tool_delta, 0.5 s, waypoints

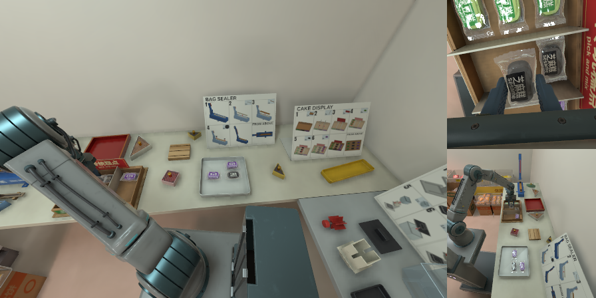R -578 628 418, 1 100 0, -1 0 100, 38. Base. Head -86 46. Camera 724, 0 72 70, 100 0 0

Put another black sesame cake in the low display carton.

R499500511500501500499 B500500500
